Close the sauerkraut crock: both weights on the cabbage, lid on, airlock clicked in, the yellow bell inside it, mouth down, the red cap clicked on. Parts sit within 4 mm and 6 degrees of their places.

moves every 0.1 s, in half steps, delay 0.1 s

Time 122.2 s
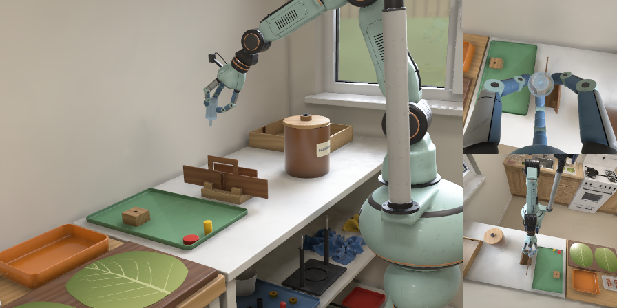C517 R484585681444578528575533557035t500475646i524514646m480512645e588502627

R591494564501524498500
R591494564501524498500
R589496563501524498500
R589496563501526498500
R588494565501526498500
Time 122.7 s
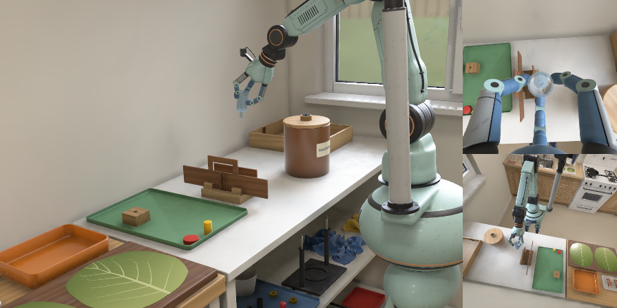C517 R511583700453578540587533537035t500475646i524514646m480512646e601498624

R590494566500526500500
R589496563500526500500
R591494564501528498500m506496497
R590494566501528498500
R590496566501528498500
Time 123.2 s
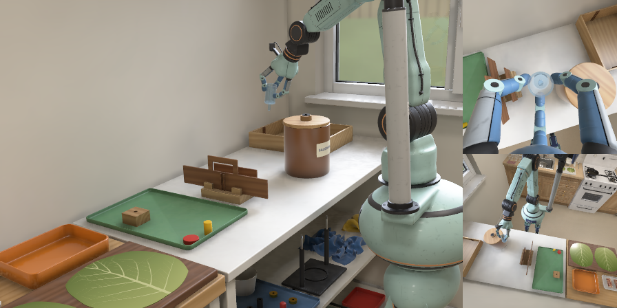C517 R536582718464578550593533515035t500475646i524514646m480512646e606497622

R586498564501528498500
R581502560501526498500
R577508556501522498500
R565514547501520498500
R554518539501516498500
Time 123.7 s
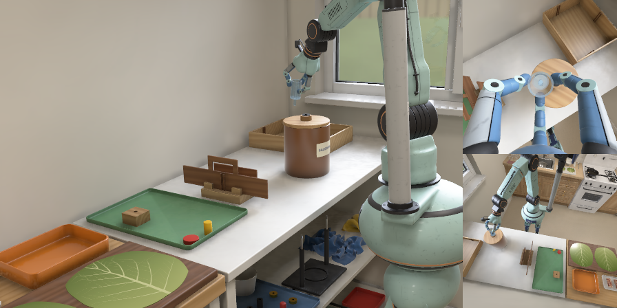C517 R558583733476579557594533494035t500475646i524514646m480512646e606498626

R540520529501512498500i489488495m505496498
R526520521500508500500
R515516512502506501500
R509512506
R504506501t501507498i493492497m501498499
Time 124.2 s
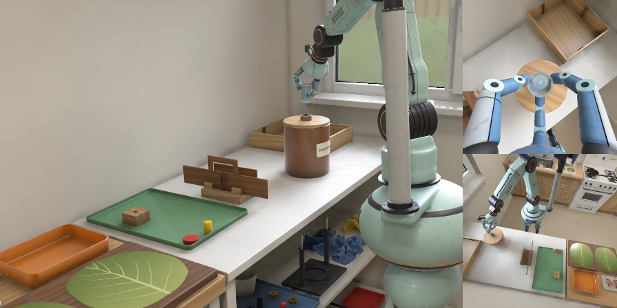C517 R565587738480578559594533488035t500475646i524514646m479512646e605499629

hold
hold
R500500500498500499500t501509497
R500502500494500498500
R499504502491500496500
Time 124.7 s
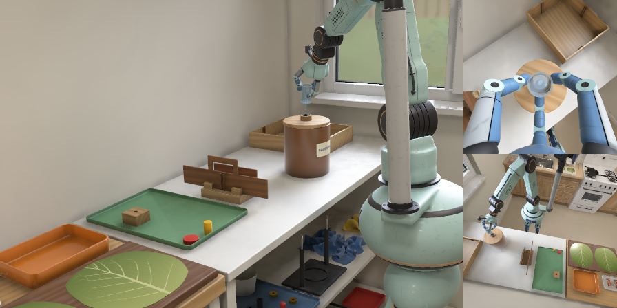C517 R565588738481580557594532487036t500474647i524514646m479512646e604499630

R497506501489500496500
R497506501487498495500
R497508501487498495500
R497506501489500496500
R497504501493500497500
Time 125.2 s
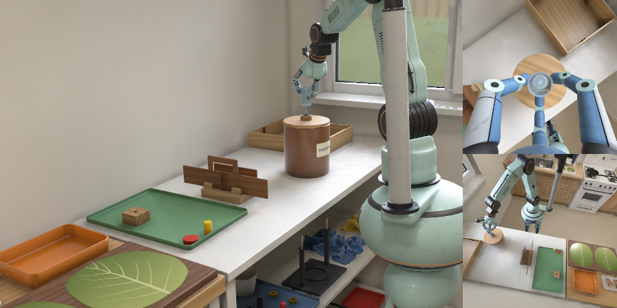C517 R565590738484586548595526484036t500474647i524514646m478512646e603500634

hold
hold
R500500500
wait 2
R500502500
hold
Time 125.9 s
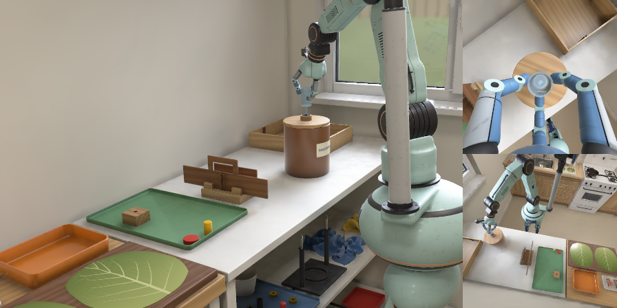C517 R564590739485587547595525484036t500474647i524514646m478512646e602500635

R500506500
R500508500
R500512500
R500512500
R500510500
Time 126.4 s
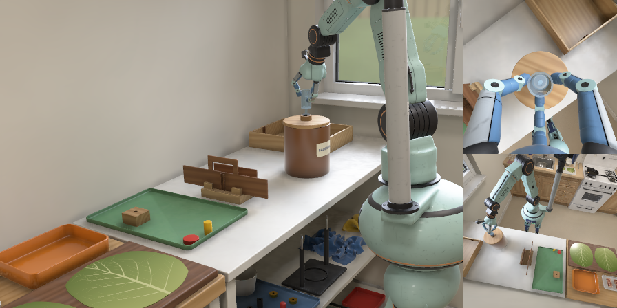C517 R564593739484587547595526484036t500474647i524514646m479512646e602500636

R500506500
Ri492492496m502499499
hold
hold
R500504500t501513495i488488494m509495497
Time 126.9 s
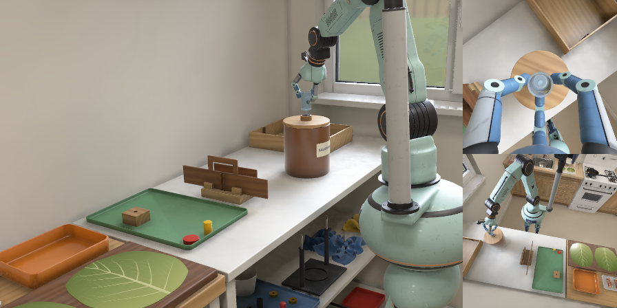C517 R564594739484587547595526484036t500475647i524514646m478512646e602501637

R500508500t501519492i481484489m517490492
R500514500t501519491i480483488m518490491
R500518500t501519491m516491492
R500518500t501519491
R500518500t501519491i479482487m517490491
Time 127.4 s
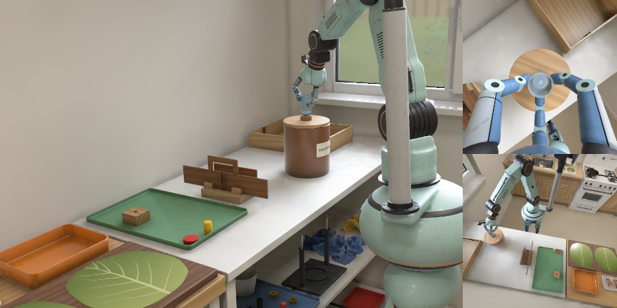C517 R564597738485587546595525484034t500476646i524514646m480512645e601501638

R500516500t501520491
R500516500t501520490i478481486
R499520502t501523488i475481484m520489489
R499522502t501526487i471480482m522487488
R499524502t501527486i470480481
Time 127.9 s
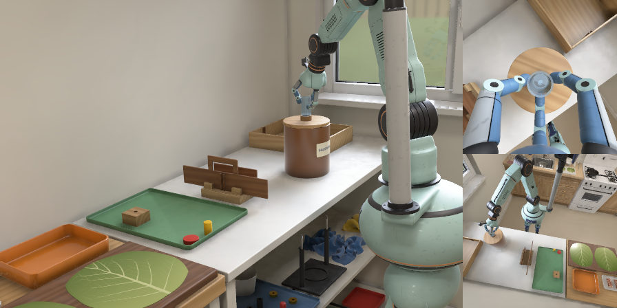C517 R564599738484587547595526484033t500475646i525512645m482511644e601501639

Rt500526487i469485482m525486484
R499516502
R499510504
R500502504
R501498503
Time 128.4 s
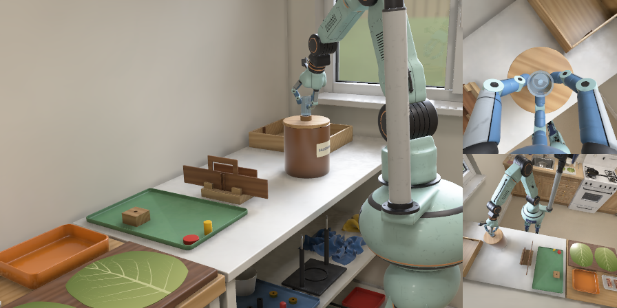C517 R564599738485587547595525484033t500475646i525512645m482511644e601501639

hold
Ri470483483m526485483
R500500500
hold
Rt500519491i477486488m520488488
Rt500507498i492495497m507496497
Rt500499500i501500500m499500500
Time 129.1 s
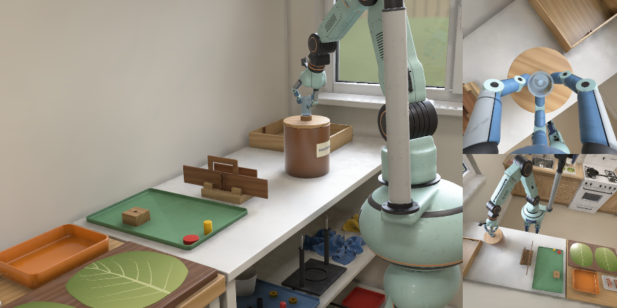C517 R564599738485587546595525484034t500475646i525513646m481511644e601501639

Rt500497500i502501500m497502500
Rt500495499i504502500m495503500
Rt500491500i506505500m490506501
Ri506505501m491505502
Rt500495501i502502501
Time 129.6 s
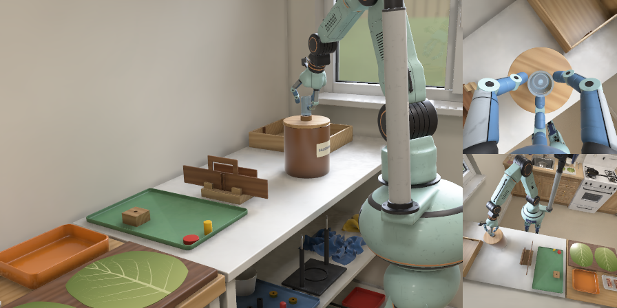C517 R564599738485587547595525484048t500467646i530517646m475515645e601501639

hold
hold
R500494500m499501500
R501488498
R500480494
R500472489t500506500i495497500m504498500
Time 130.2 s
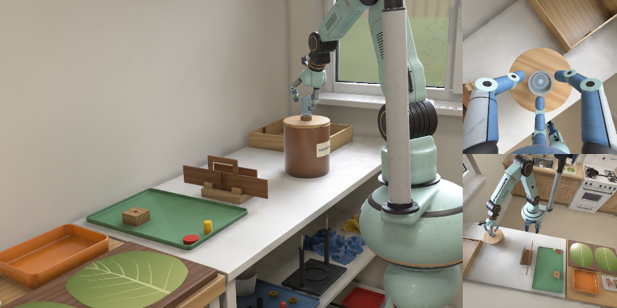C517 R564597738485587547595525484055t500464647i531518647m470518646e601501638

R496468479502498501500m504498500
R487466467506494502500t500506500
R475468454511490504500t500505500i495497500m503497501
R465470441514488508500t500501500i499500500m501499501
R458480427513484510500t500507498i492495497m507495498
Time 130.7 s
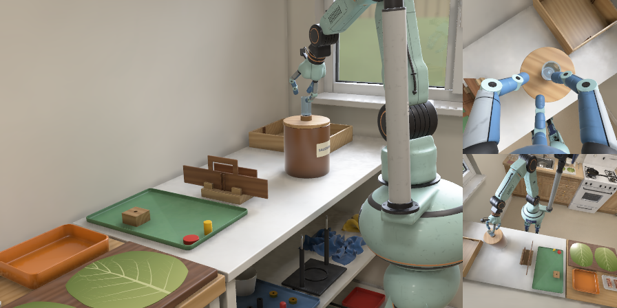C517 R559588728478583552595530492041t500472647i525514647m474515647e606498624

R450488420513482510500t500501500i499499500m502499500
R443492415510478508500
R437496410504476506500m499501501
R436496408499474504500
R437496408495474502500
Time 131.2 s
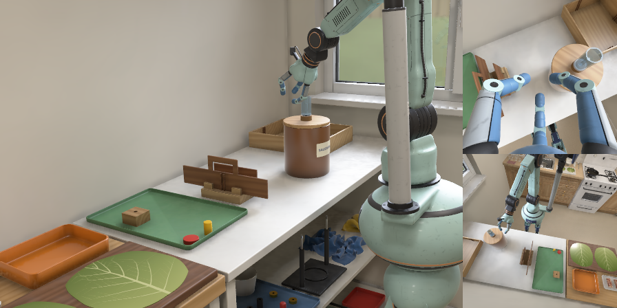C517 R544585704463577552592535514038t500473647i523513647m477514647e614496611

R437498410493472501500
R436502412494472500500
R438510413494472500500
R439518415494472500500
R439530415493472497500
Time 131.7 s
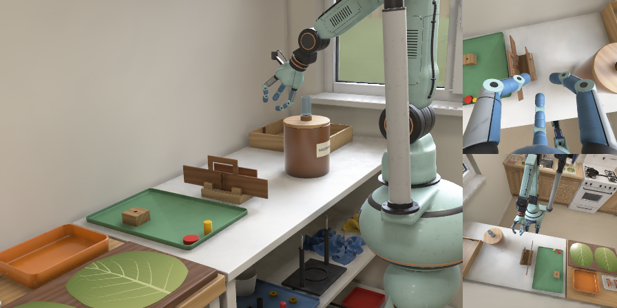C517 R529586682453579540587536533038t500473647i523513647m477514647e618496609

R442540419493474495500
R444550419491474494500
R444556419491476494500
R443560421491476494500
R445562422494476493500
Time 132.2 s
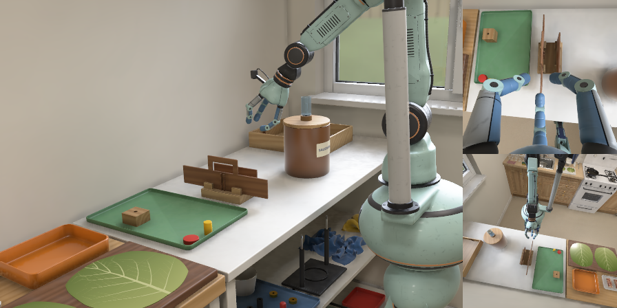C517 R512600658449583522579534552038t500473647i523513647m477514647e608497617

R445562422494476493500
R445560422495478496500
R445562422496478499500
R446562420496478500500
R446562420497480503500
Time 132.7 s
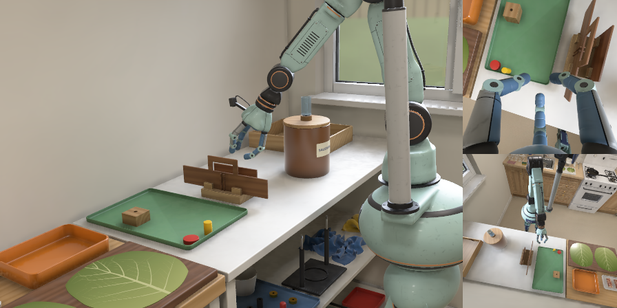C517 R497617637449586509568533566038t500473647i523513647m477514647e589501621

R446562420498482506500
R446562420499482504500
R448562421498482499500
R451558429499486493500
R458552438496488488500
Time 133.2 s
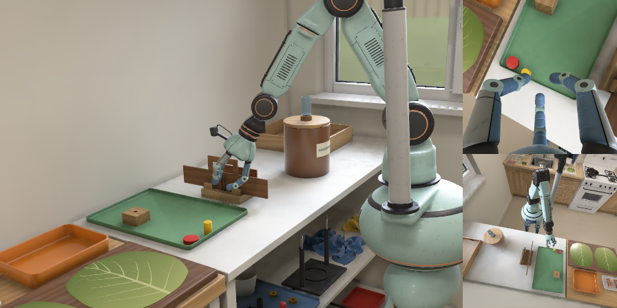C517 R485632619448586500557534575038t500473647i523513647m477514647e571508619

R467542453498492482500
R477532465498494482500
R485522477497496486500
R492514488498498488500
R497506497
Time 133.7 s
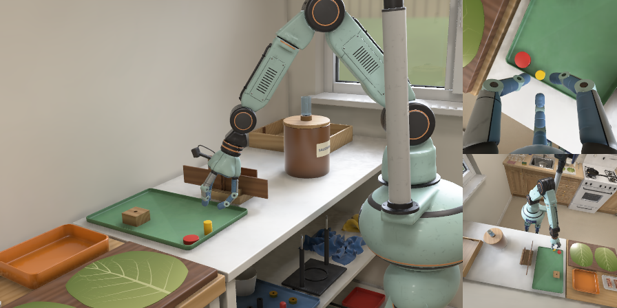C517 R478641609461592496557527578038t500473647i523513647m477514647e558516615

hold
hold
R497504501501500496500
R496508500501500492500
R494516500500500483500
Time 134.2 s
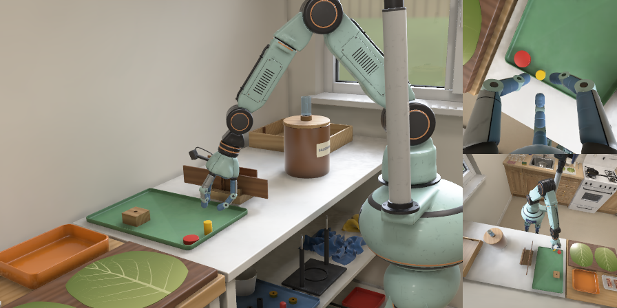C517 R478642609465594496558525578038t500473647i523513647m477514647e557517615

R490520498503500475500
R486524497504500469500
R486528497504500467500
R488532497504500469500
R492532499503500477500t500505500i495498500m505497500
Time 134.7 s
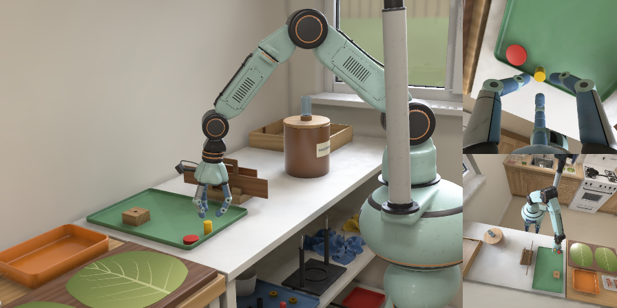C517 R476650609493600499562505578038t500473647i523513647m477514647e544529613

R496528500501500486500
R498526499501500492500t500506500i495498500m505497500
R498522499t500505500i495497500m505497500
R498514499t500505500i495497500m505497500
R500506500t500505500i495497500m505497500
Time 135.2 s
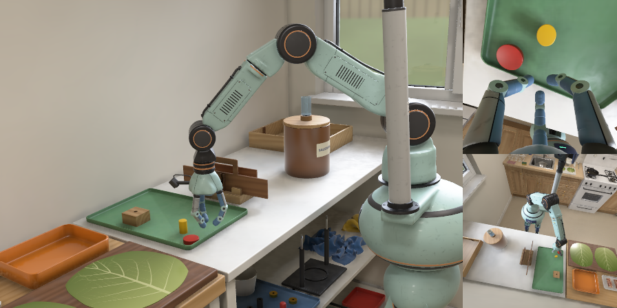C517 R475656609500600500562500578024t500481647i517510647m483510647e540535613

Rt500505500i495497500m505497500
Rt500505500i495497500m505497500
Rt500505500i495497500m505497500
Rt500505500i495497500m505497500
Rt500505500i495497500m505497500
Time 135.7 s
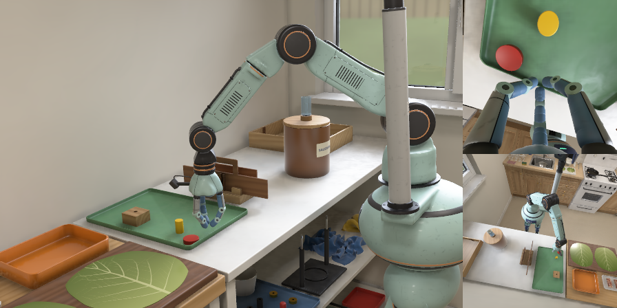C517 R475656609500600500562500578008t500488647i510506647m490506647e539535613

Rt500494500i505503500m495503500
R500494500t500483499i515508499m485509499
R497490501
R490484504500500504500t500489500i511506500
R478478506499502508500
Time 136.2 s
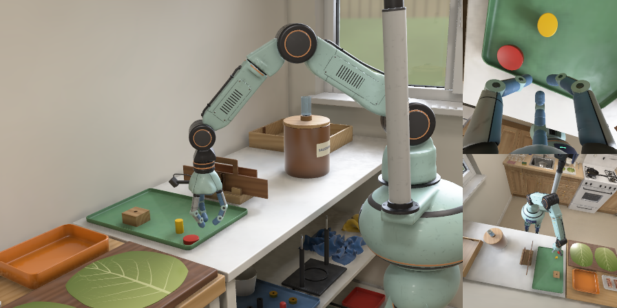C517 R474654609498600500562501578034t500474646i522512646m479513646e540534613

R468470511499502513500
R458466513501502520500m499500500
R454464514498502527500
R454466514494502532500
R458472513496502531500
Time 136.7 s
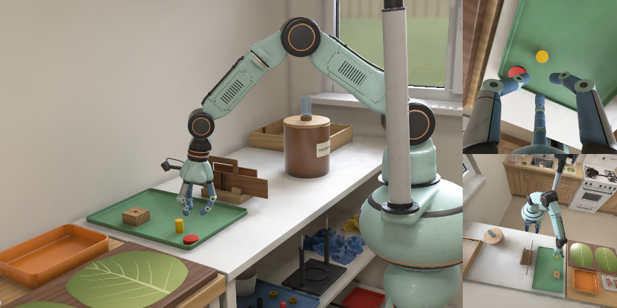C517 R462645612478598498562516577038t500473647i523513647m477513646e544530615

R467478513498502527500
R481486505498502521500
R490492503499500513500
R497498501500500506500
hold
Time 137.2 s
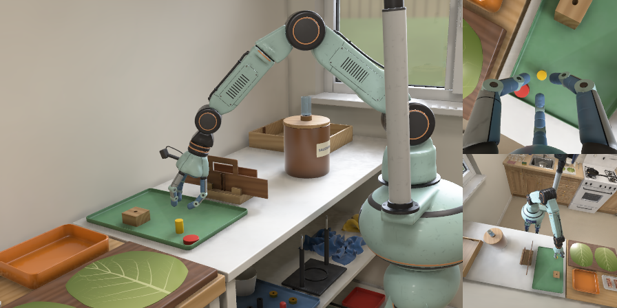C517 R457641614463593497560526576038t500473647i523513647m477513646e546527616

hold
R498504499501500496500
R496508499501500492500
R494516500500500483500
R491522501501500475500
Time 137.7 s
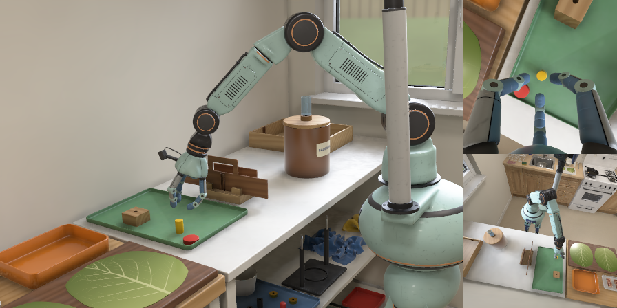C517 R456643614469595497561522576038t500473647i523513647m477513646e544530616

R487526499502500468500
R487528499503500465500
R489530500504500469500
R494532500503500477500t500506500i495497500m504498500
R496530499501500486500
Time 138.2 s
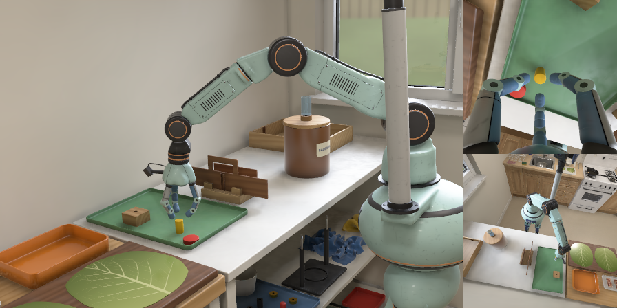C517 R454651614496600500565503576036t500474647i523513647m477513646e533546615

R498528499501500492500t500506500m504498500
R497520501t500506500i495497500m504498500
R500514500t500505500i495497500m504498500
R500506500t500506500i495497500m504498500
Rt500506500i497499500m504497500
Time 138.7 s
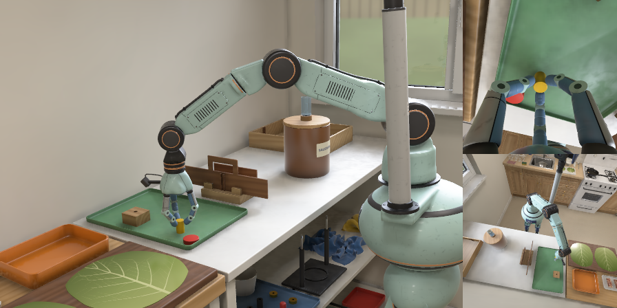C517 R454656614500600500565500576022t500482647i516509647m482510647e530551614

Rt500504498i494497497m505497498
Rt500511494i485491491m514492492
Rt500517489i477486484m522487485
Rt500513493i482489490m517490490
Ri483490491m516491491
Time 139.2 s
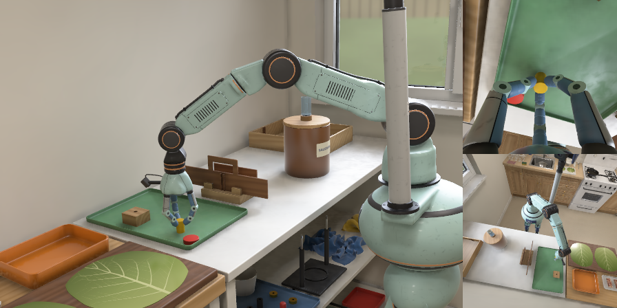C517 R454656614500600500565500576017t500485646i514508646m484509646e530551614

R500496500i484490491
R501488503
R506478507500502500500
R512470513500506500500
R521460523500508500500
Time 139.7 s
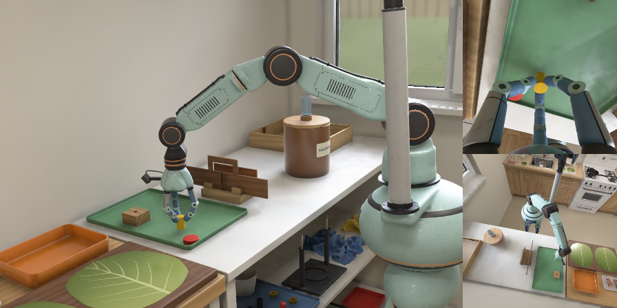C517 R455653615500600500566500575018t500485646i514508646m484509646e531549615

R530450533500512500500
R540440546498516499500
R547436555499516497500
R555434563501518498500t500513493i482489489m518491490
R558434566501518498500t500515492i480488487m520490488
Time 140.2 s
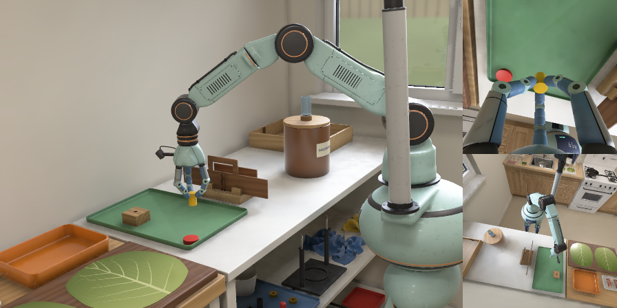C517 R467636628500600500576500565018t500485646i514508646m484509646e543531622

R559434569501518498500t500517491i478487486m522489487
R560436567501518498500i477487485m523488486
R561434569501518498500
R560434567501518498500
R560434567501518498500
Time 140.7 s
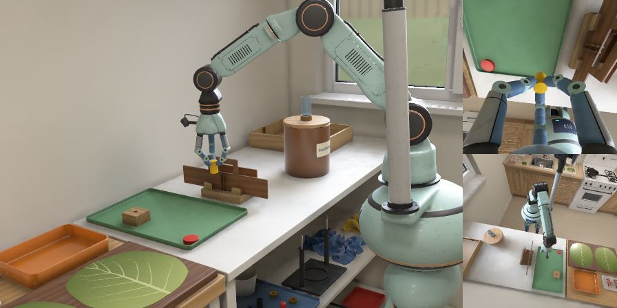C517 R481620645500600500585500552017t500485646i514508646m484509646e556519627

R558434566501518498500
R557434568501520498500
R559434569501520498500
R561434569501518498500
R559436569501518498500
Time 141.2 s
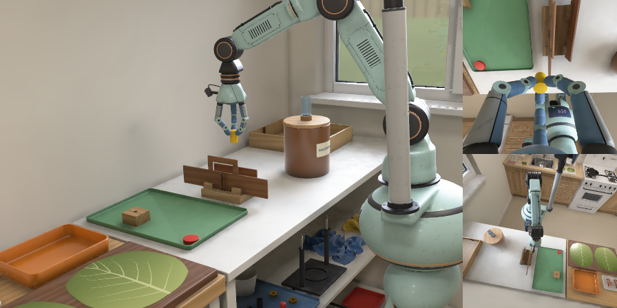C517 R499600666500600500594500535017t500485646i514508646m484509646e574508632

R557436568501518498500
R557434568500518500500
R561438569500518500500
R561446569501518498500
R562454572501518498500
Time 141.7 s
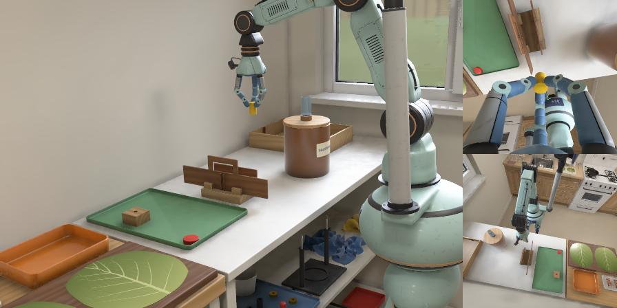C517 R516583684499600500598501518017t500485646i514508646m484509646e585504634

R564462577501518498500
R570472579501518498500
R570480579501518498500
R571488582501518498500
R573494583501518498500
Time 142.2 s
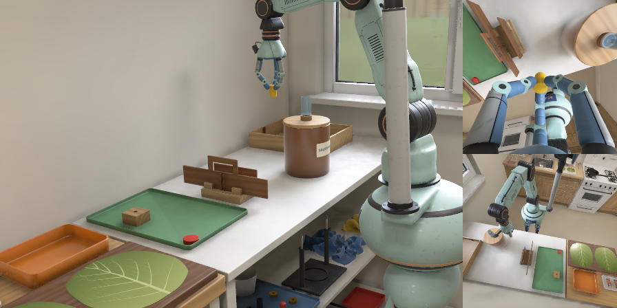C517 R533576704500600500600500502017t500485646i514508646m484509646e589504638

R574496583501518498500
R573496583503518499500
R569498581503518499500
R567502576501518498500
R559510569500518500500
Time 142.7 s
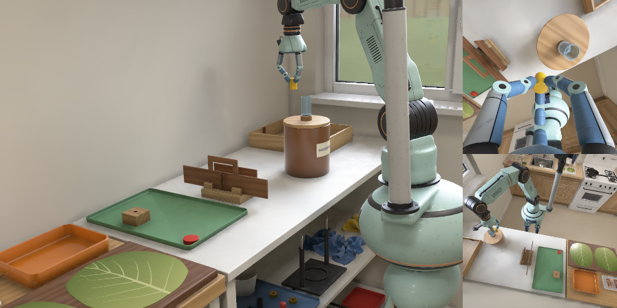C517 R552575726500600500599500485017t500485646i514508646m484509646e592507648

R551516557500518500500
R541518544501516498500
R528520533503512499500
R518520520503510499500
R509518510
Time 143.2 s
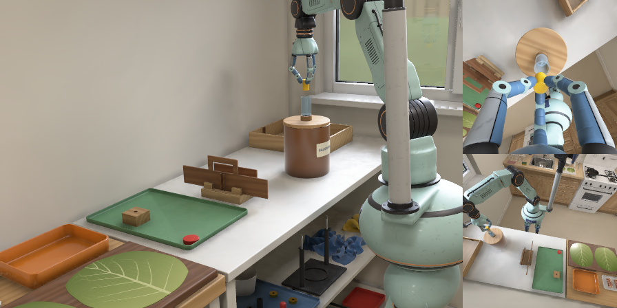C517 R564579739500600500596500471017t500485646i514508646m484509646e594511658

R503510503500502500500
R500504500
hold
hold
R500502500502500501500
R499506502
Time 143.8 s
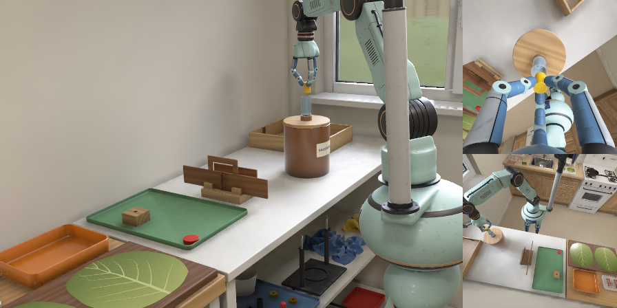C517 R564581740500600500595500469017t500485646i514508646m484509646e594512659

R497510501502500501500
R497516501502500501500
R497522501504500501500
R497528501
R500528500
